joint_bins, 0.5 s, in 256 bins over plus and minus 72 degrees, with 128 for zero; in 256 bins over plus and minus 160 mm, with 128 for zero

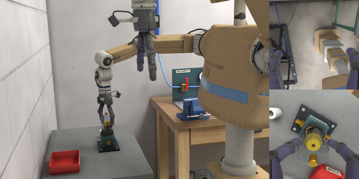R joints 91 46 -110 62 -72 10 -8, 443 -460 981, 0 1 -100, -44 90 0, 55, tips 0 -36 146, 0 35 147. L joints 153 11 -140 81 -76 64 -131, 394 246 1334, 0 0 -100, 0 -100 0, 126, tips 0 75 146, 0 -74 147. Torso joints 636. Base. Camera 560 1031 1457, -17 -96 -21, -98 18 -4

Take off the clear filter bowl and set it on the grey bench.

125 129 134 128 125 124 229 111 128 128 128 128 128 128 128 128 128 128 128 128 128 255 128 128 128 128 128 128 129 128 128 128
